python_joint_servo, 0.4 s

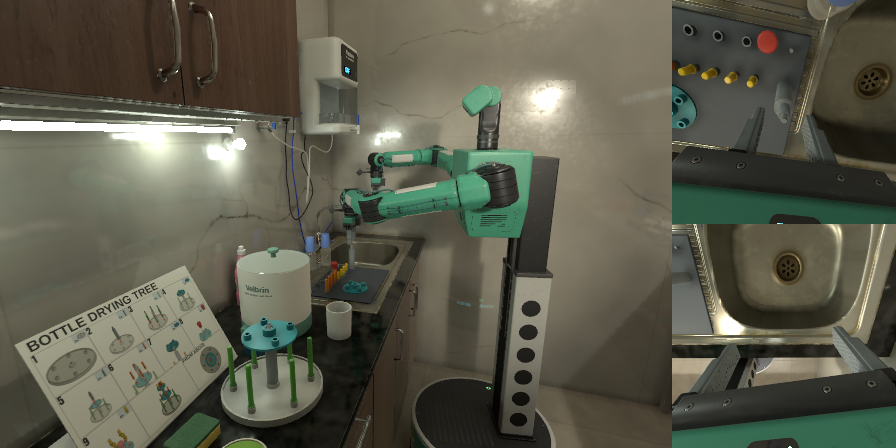R joints 125 79 -122 115 -83 89 -145, 476 -451 288, 0 1 -100, -1 -100 -1, 110. L joints 76 -12 -87 62 76 -89 63, 577 -200 141, 0 0 -100, -18 -98 0, 45. Torso joints 756. Base. Camera 382 1402 609, 16 -96 -23, -99 -16 -2
right.servo_j([2.176, 1.375, -2.129, 2.001, -1.454, 1.555, -2.537])
right.gripper.move(0.110)
left.servo_j([1.334, -0.203, -1.522, 1.076, 1.318, -1.545, 1.095])
left.gripper.move(0.045)
torso.move(0.756)
base.move(0.000, 0.000, 0.000)

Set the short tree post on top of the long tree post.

left.servo_j([1.262, -0.218, -1.562, 1.018, 1.270, -1.477, 1.068])
